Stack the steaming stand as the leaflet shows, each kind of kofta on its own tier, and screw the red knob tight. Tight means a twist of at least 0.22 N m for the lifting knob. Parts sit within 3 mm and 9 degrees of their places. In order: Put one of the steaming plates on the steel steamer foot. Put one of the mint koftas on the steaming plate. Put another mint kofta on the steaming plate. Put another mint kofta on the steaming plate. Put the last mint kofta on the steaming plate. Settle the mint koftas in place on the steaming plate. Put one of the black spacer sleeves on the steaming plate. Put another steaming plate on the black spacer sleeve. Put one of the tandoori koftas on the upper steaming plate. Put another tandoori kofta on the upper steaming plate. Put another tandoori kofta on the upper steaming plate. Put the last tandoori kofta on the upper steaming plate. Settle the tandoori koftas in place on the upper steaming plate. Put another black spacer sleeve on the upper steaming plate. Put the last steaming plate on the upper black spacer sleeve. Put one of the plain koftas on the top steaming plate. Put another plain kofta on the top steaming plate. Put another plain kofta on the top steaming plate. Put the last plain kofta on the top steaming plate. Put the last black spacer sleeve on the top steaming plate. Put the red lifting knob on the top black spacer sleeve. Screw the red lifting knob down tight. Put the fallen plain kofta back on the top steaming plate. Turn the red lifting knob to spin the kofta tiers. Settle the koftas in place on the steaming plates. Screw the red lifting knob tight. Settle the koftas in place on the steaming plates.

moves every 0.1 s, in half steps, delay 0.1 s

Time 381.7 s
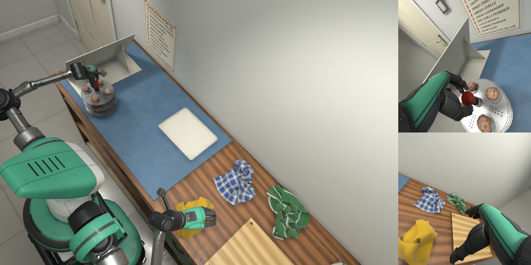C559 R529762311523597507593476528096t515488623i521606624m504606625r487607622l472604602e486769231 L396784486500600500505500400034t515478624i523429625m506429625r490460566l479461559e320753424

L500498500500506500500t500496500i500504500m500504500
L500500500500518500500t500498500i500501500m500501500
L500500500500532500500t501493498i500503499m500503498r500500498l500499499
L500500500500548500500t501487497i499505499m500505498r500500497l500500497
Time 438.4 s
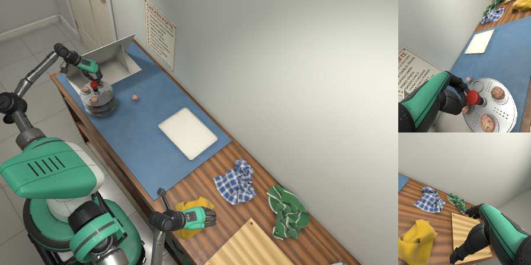C559 R529762311523597507593476528096t515488623i521606624m504606625r487607622l472604602e486769231 L395783487501600500401501489000t509457621i524437626m506446623r490457555l478458551e321765427

L497506494499484501500t507496499i499511497m500503499
L499508493497482500500t507497499i498510497m500502499
L499508493497480500500t507504501i499504498m500496500r500502502l500501501
L499508493499474501500t507516503i500494499m500486501r500501503l501502506
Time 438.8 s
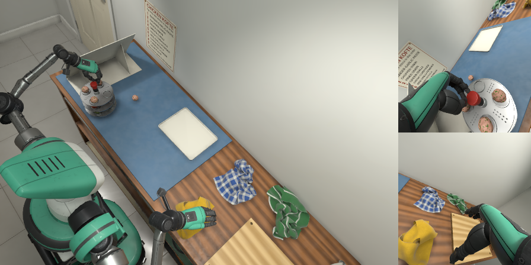C559 R529762311523597507593476528096t515488623i521606624m504606625r487607622l472604602e486769231 L395783487501600500403501477000t508457621i524438626m506445624r490457555l478458551e319762425

L500506494499458501500t506523503i500488499m500481501r500502506
L499506493497444500500t506526504i500487500m500484501r500501505
L500508492497440500500t508527504i499492500l500500502
L499510493497450500500t509512504i499505500m500505500r500501505l500501503e487458469
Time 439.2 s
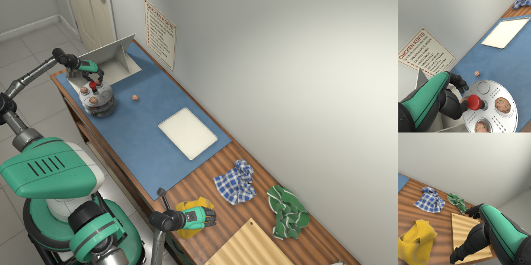C559 R529762311523597507593476528096t515488623i521606624m504606625r487607622l472604602e486769231 L395783487501600501414501449025t507466621i524426625m506426625r490459562l479460557e315757420

L500512494497470500500t509506504i500505500m500505500e495470480
L502514493t509504504i500505500m500505500e496488490
L503512492499500501500t509507503m500501500
Lt509504502i500504499m500503499r500499499l501499499
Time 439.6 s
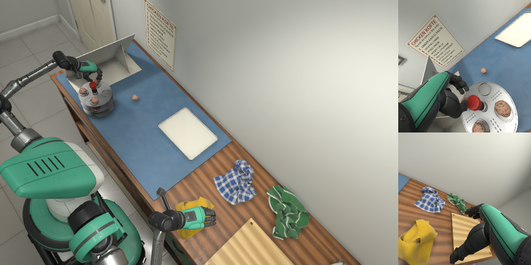C559 R529761312523597507593476528096t515488623i521606624m504606625r487607622l472604602e486769231 L395783487501600500424501434017t506463621i524431625m506431625r490460566l478461559e314752417

Lt509501502i499505499m500504499r500500497l501500497
Lm500504499r500500497l501500497
Lr500500497l501500497
Lt507517505i501498501m500499501r500500502l500500502
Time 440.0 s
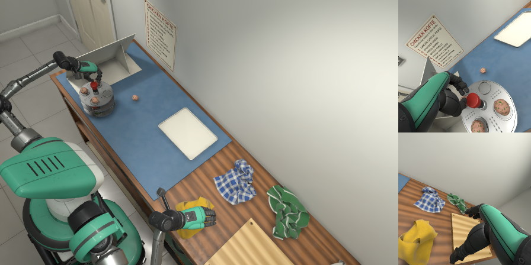C559 R529761312523597507593476528096t515488623i521606624m504606625r487607622l472604602e486768231 L395783487500600501424501435007t507458620i523436624m506435624r490460563l479461557e314753417

Lt509520505r500500502l500500502
L503508492499502499500t509510505i501501501m500502501r500500503l500500503
L503508492497506500500t509505504i500505500m500504500r500500502
L502510493497512500500i500506500m500505500l500500501
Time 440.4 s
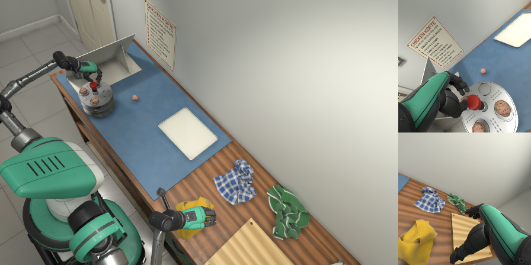C559 R529761312523597507593476528096t515488623i521606624m504606625r487607622l472604602e486768231 L395783487501600501423501436011t506461621i524435626m506435625r490460565l479461559e314752417

L503510494499520501500t508504504i500506500m500505500
L503510494500528500500t508503503i500505500m500505500
L504510496499530501500t509502503i500506500m500505500
L504510496497530500500t510499502i500503500m500505500
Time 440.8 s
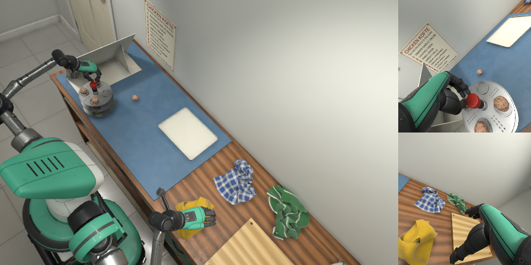C559 R529761311523597507593476528096t515488623i521606624m504606625r487607622l472604602e486768231 L395783487501600501415501448003t505460622i524442626m506442625r490460566l479461560e314755418

L504510496497530500500i500501499m500505500
L504510496497530500500t510496501m500505500
L504510496499530501500t510497500i499505498m500501499
L506510497500530500500t511492498i498508498m500501498r500500498l500500499
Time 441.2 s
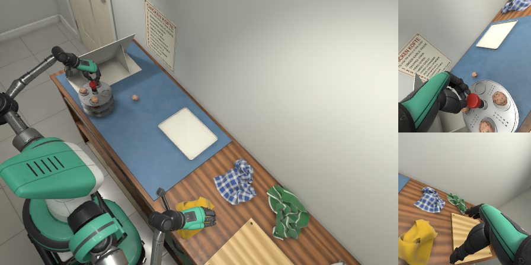C559 R529761311523597507593476528096t515488623i521606624m504606625r487607622l472604602e486768231 L395783487501600500406501466002t505461624i524441626m506447625r490460566l479461560e316759422

L506510497499530499500l500500498
L504510499497528500500m500502499r500500497
L503510497499524501500i499507498r500499498l501499498
L501510499499516501500r500499498
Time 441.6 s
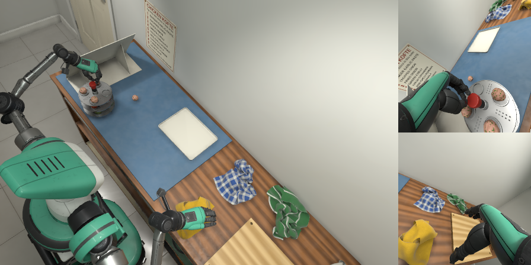C559 R529761311523597507593476527096t515488623i521606624m504606625r487607622l472604602e486768231 L395783487501600500401501484000t507460623i524444626m506447624r490460564l478461558e320763426

Lt508493499
L500510497499504501500
hold
hold
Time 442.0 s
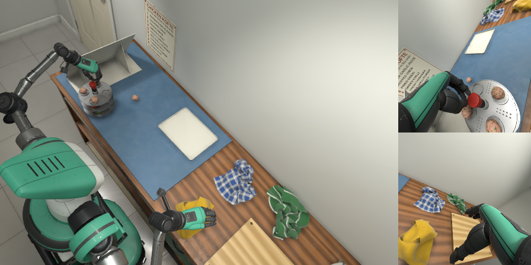C559 R529761311523597507593476527096t515488623i521606624m504606625r487607622l472604602e486768231 L395783488501600501401501489000t508459623i524444626m506447624r490459562l479460557e321765428

L500510497497496500500
L502510496497488500500
L500510494499484501500
L500510494499482501500
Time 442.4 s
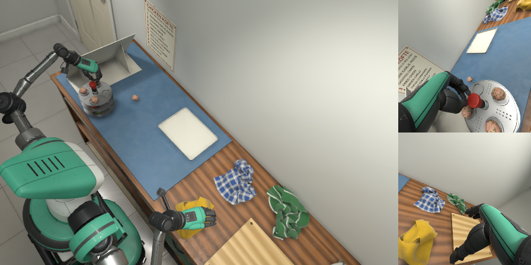C559 R529761311523597507593476528096t515488623i521606624m504606625r487607622l472604602e486768231 L395783488501600501401502484000t508459623i524444626m506447624r490459562l479460557e320764427

L500510494497482500500
L500510494497482500500t508495499m500501499l500500499
L502510493499486501500t508503501i500498500m500494501l500501500
L502508493497488503500t507518502i501485501m500481502r500500502l500500502
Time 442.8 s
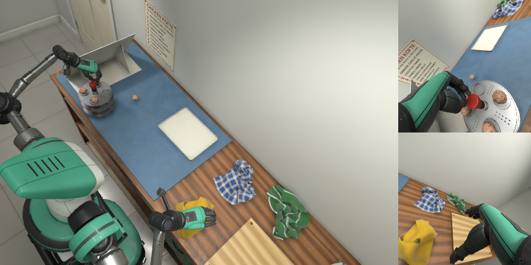C559 R529761311523597507593476528096t515488623i521606624m504606625r487607622l472604602e486768231 L395783487501600501404502472000t506458623i524445626m507446624r490459562l479460556e318761424

L502508493t506529502i500479500m501476501r500501503l500501503
Lt509532502i499479500m500479500l500500502
L497508494499498501500t508533502i499485499m499487499r500500502l500500501
Lt511532501l500500501
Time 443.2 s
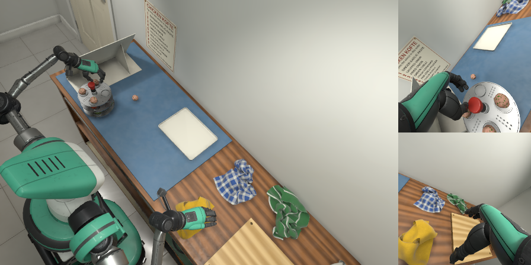C559 R530762311523597507593476527096t515488623i521606624m504606625r487607622l472604602e486768231 L396782487501600501405501469034t507471622i524423626m507421626r490460565l479461559e318760423

Lt513531501
L496512498499500499500t514524499
Lt508507500
Lt497490501
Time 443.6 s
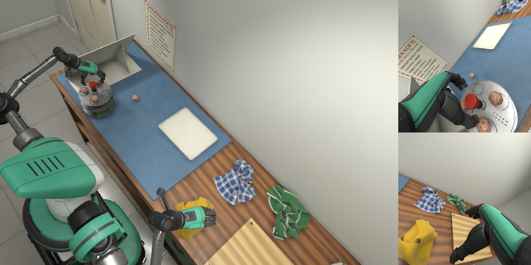C559 R529761312523597507593476528096t515488623i521606624m504606625r487607622l472604602e486768231 L395784486501600500405500468071t521504622i524418625m506417625r490460566l479461560e317759422

Lt494486502
Lt495487501
hold
Lt499497500
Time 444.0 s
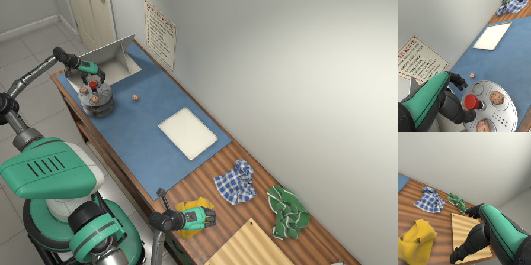C559 R529761311523597507593476528096t515488623i521606624m504606625r487607622l472604602e486768231 L395784486501600500405501468058t516490624i524418625m506417625r490460566l479461560e317759422

hold
hold
hold
hold
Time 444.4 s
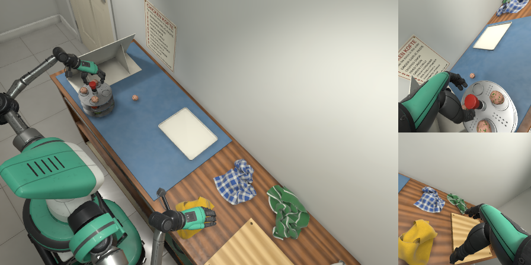C559 R529761311523597507593476528096t515488623i521606624m504606625r487607622l472604602e486768231 L395784486501600500405501468057t515489624i524418625m506417625r490460566l479461560e317759422

hold
hold
hold
hold
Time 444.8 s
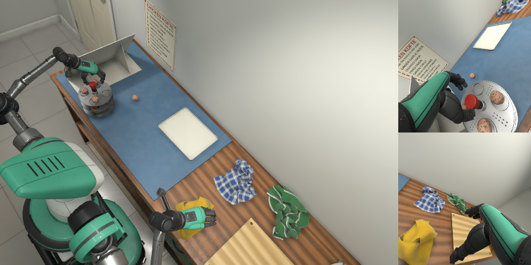C559 R529761311523597507593476528096t515488623i521606624m504606625r487607622l472604602e486768231 L395784486501600500405501468057t515489624i524418625m506417625r490460566l479461560e317759422

hold
hold
hold
hold
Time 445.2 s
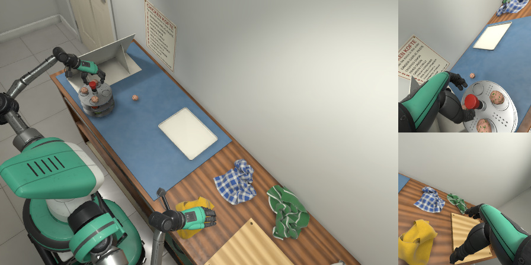C559 R529761311523597507593476528096t515488623i521606624m504606625r487607622l472604602e486768231 L395784486501600500405501468057t515489624i524418625m506417625r490460566l479461560e317759422

hold
hold
hold
hold
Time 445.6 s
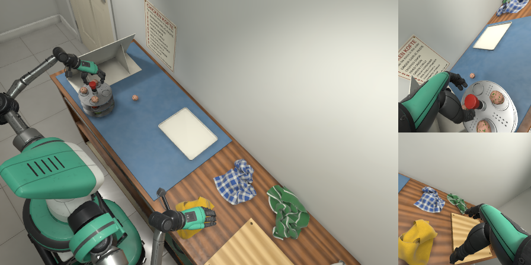C559 R529761311523597507593476528096t515488623i521606624m504606625r487607622l472604602e486768231 L395784486501600500405501468057t515489624i524418625m506417625r490460566l479461560e317759422

hold
hold
hold
hold
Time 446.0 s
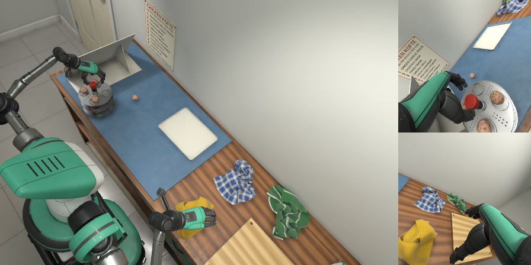C559 R529761311523597507593476528096t515488623i521606624m504606625r487607622l472604602e486768231 L395784486501600500405501468057t515489624i524418625m506417625r490460566l479461560e317759422

hold
hold
hold
hold
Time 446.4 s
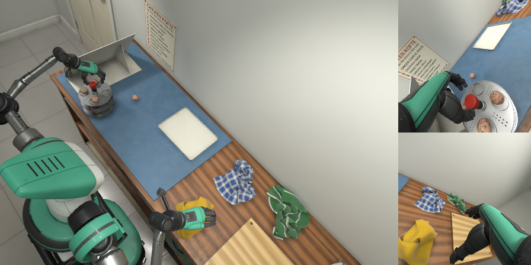C559 R529761311523597507593476528096t515488623i521606624m504606625r487607622l472604602e486768231 L395784486501600500405501468057t515489624i524418625m506417625r490460566l479461560e317759422

hold
hold
hold
hold
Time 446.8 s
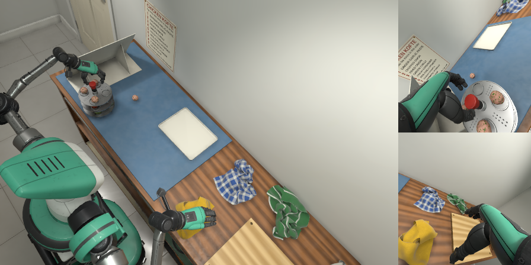C559 R529761311523597507593476528096t515488623i521606624m504606625r487607622l472604602e486768231 L395784486501600500405501468057t515489624i524418625m506417625r490460566l479461560e317759422

hold
hold
hold
hold
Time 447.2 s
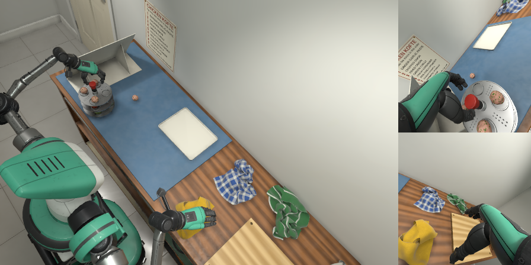C559 R529761311523597507593476528096t515488623i521606624m504606625r487607622l472604602e486768231 L395784486501600500405501468057t515489624i524418625m506417625r490460566l479461560e317759422

hold
hold
hold
hold
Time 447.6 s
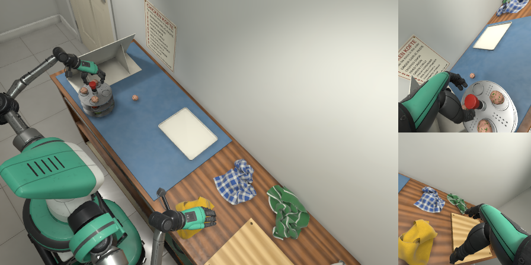C559 R529761311523597507593476528096t515488623i521606624m504606625r487607622l472604602e486768231 L395784486501600500405501468057t515489624i524418625m506417625r490460566l479461560e317759422

hold
hold
L499500499500492500500t500497500i500503500m500503500
L499500499500484500500t500496500i500502500m500502500
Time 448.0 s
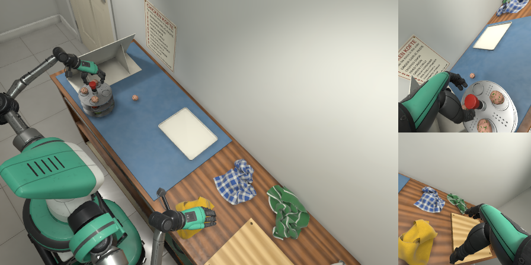C559 R529761311523597507593476528096t515488623i521606624m504606625r487607622l472604602e486768231 L395784486501600500405501468056t515489624i524418625m506418625r490460566l479461560e317759422

L499500496500478500500t501489499i500505500m500505499r500500498l500500498
L499500496500476500500t501483498i499507500m500507499r500500497l501500497
L497500494500474500500t502482497i499508499m500507498
L499498496500474500500t502502501i500498500m500498501r500500502l500500502
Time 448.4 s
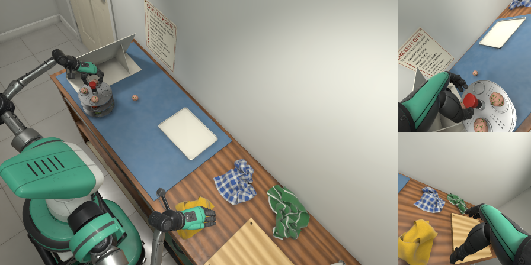C559 R529761311523597507593476528096t515488623i521606624m504606625r487607622l472604602e486768231 L394784486500600500411500454044t513483624i523424625m506424624r490460564l479461557e315756419

L502498496500474500500t503505501r500500502l500500502
L503498494500474500500t504506501
L500500494500474500500t502503500r500500501l500500501
L496500496500474500500t500501500
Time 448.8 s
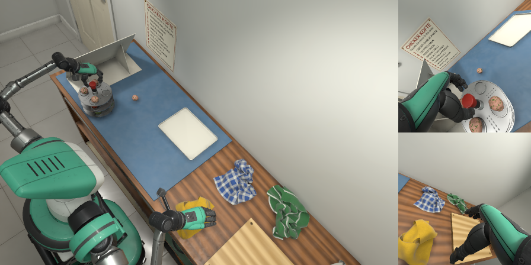C559 R530762311523597507593476527096t515488623i521606624m504606625r487607622l472604602e486768231 L394784485500600500421500439050t516486625i523421625m506421625r490460565l479461559e313752416

L493500496500472500500t499499500
L496500496500474500500
L497500497500478500500
L499500499500484500500
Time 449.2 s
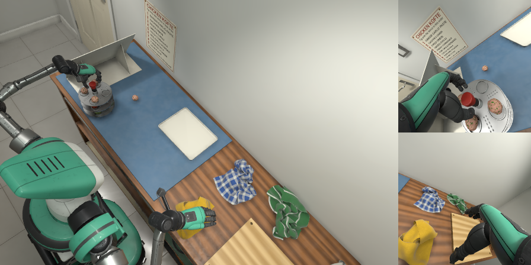C559 R529761311523597507593476527096t515488623i521606624m504606625r487607622l472604602e486768231 L393784484500600501434501425050t515486625i523421625m506421625r490460566l479461560e312748412

L499500499500490500500
hold
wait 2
Lt500494500i500505500m500506500
Lt500489500i500511500m500511500
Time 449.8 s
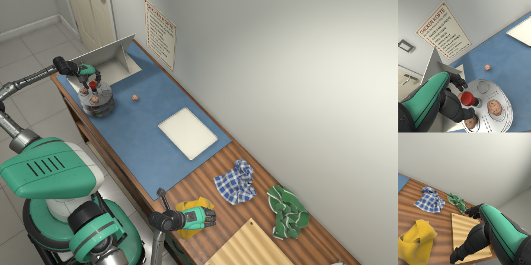C559 R529761311523597507593476528096t515488623i521606624m504606625r487607622l472604602e486768231 L393784484500600501438501421050t515486625i523421625m506421625r490460566l479461560e312747411

Lt500488500i500512500m500512500
Lt500496499i500502499m500502499r500500499l500500499
Lt501492498i500502499m500502499r500500498l500500498
Lt501487497i500503499m500504498r500500497l501500497
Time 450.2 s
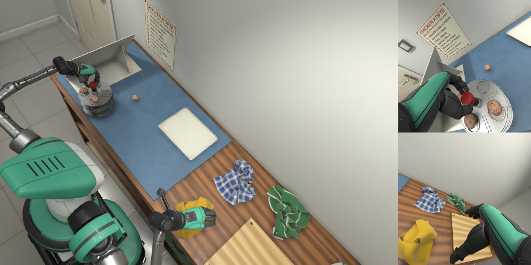C559 R529761311523597507593476528096t515488623i521606624m504606625r487607622l472604602e486768231 L393784484500600501438501421031t515477625i523432625m506431625r490460566l479461560e312747411

Lt501486497i500505499r500500497
Lt501486497i499505500m500506499r500500497l501499497
Li499505499r500500497
Lm500506498r500500497l500500498
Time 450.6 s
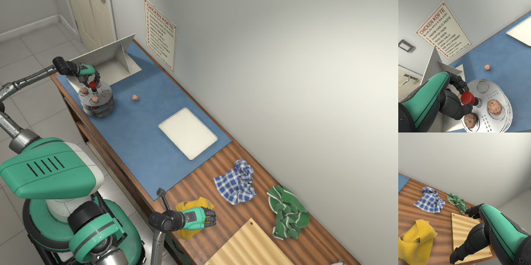C559 R529761311523597507593476528096t515488623i521606624m504606625r487607622l472604602e486768231 L393784484500600501438501421028t515475624i524432625m506431625r491460563l479461556e312747411

Lr500500497l500500498
Ll500500498
Lt501486496r499499497l500499498
Lt501482495i500506499m500507498l500499498
L500500500t503473491i499510497m500511496
Lt503470489i499512496m500513495r500499499l500499499
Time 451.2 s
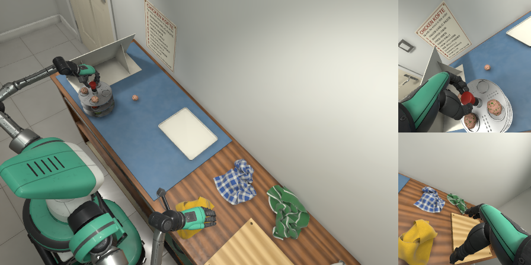C559 R529761311523597507593476528096t515488623i521606624m504606625r487607622l472604602e486768231 L393784484500600501438501421027t515475624i524433625m506432625r490459557l479459552e312747411

L499500499t503469489i498513496m500514495
Lr500498499l500499499
Lt503473491i498511497m499513495
L500502500t502479494i499509498m499511497
hold
Lt502477493m500511496
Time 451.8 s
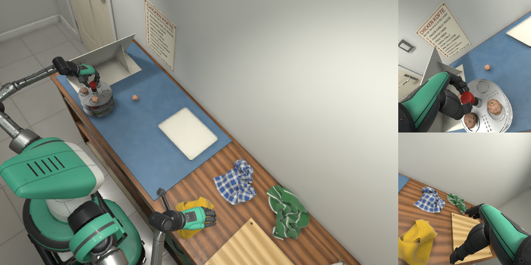C559 R529761311523597507593476527096t515488623i521606624m504606625r487607622l472604602e486768231 L393784484500600501438501421026t515474624i524433625m506432625r490457556l478458551e312747411

Lt503474491i498511497m500513495
L500502500500504500500t503470489i498514496m500515494
L500502500500512500500
L499502501500518500500
L499500501500520500500
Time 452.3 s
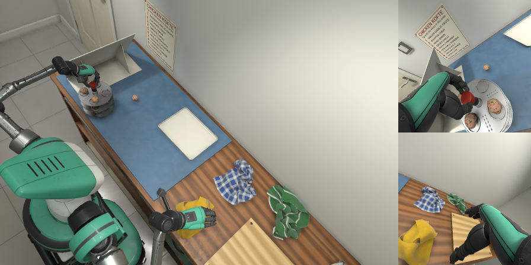C559 R529761311523597507593476528096t515488623i521606624m504606625r487607622l472604602e486768231 L393784484500600501434501425026t516473624i524433625m506432625r490457556l478458551e312747411

L500500500500516500500
hold
hold
hold
